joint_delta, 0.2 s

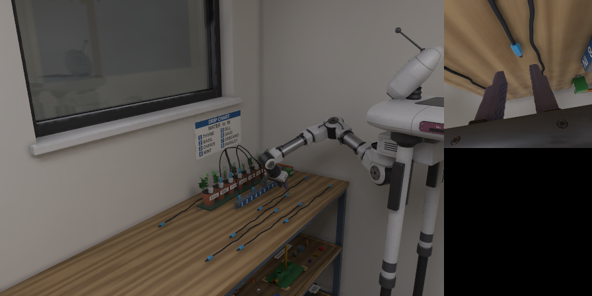R joints 24 109 -111 100 89 -102 -27, 737 54 931, 9 -63 -78, 99 14 0, 29. Torso joints 648. Base. Camera -434 1386 1660, 75 -60 -28, -63 -77 -3

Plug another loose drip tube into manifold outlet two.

R484497465522451498491500 B500500500
